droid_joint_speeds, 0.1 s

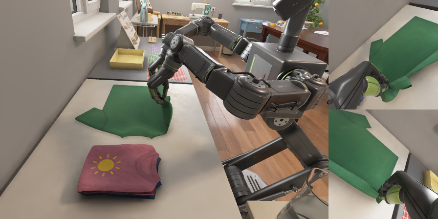R joints 113 44 -114 100 -95 66 -124, 519 -201 49, -24 0 -97, 97 0 -24, 0, tips 13 40 125, 21 52 126, 4 51 126, -13 47 121, -28 49 109. L joints 99 32 -84 95 -103 90 -117, 515 102 108, -24 1 -97, -97 0 24, 0, tips 15 -39 125, 23 -49 125, 4 -46 126, -13 -47 122, -27 -49 109. Torso joints 302. Base. Camera 558 815 495, -7 -85 -52, -100 4 7

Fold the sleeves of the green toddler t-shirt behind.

[-0.03, -0.06, 0.02, -0.15, 0.13, 0.05, -0.13, 1.00, 0.000, 0.000, 0.000, 0.000, 0.000, 0.000, 0.000, 0.000, 0.000, 0.000, 0.000, 0.000, 0.000, 0.000, 0.000, -0.02, -0.05, 0.01, -0.16, 0.03, -0.02, -0.11, 0.99, 0.000, 0.000, 0.000, 0.000, 0.000, 0.000, 0.000, 0.000, 0.000, 0.000, 0.000, 0.000, 0.000, 0.000, 0.000, 0.000, 0.000, 0.000, 0.00]
